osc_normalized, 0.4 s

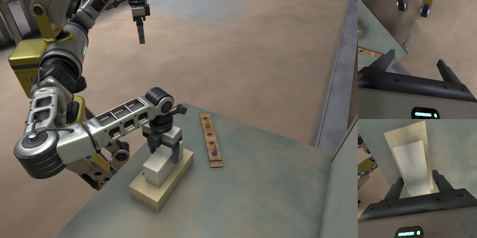R 343 -396 142, 0 0 -100, 74 -67 0, 76. L 330 89 343, 0 0 -100, 0 100 0, 110. Base. Camera 306 -907 728, 13 75 -65, 98 -19 -2

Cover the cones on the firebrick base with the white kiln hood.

[-0.147, 0.083, 0.384, 0.000, 0.000, 0.000, -0.38, 0.000, 0.000, 0.000, 0.000, 0.000, 0.000, -1.00, 0.000, 0.000, 0.000]
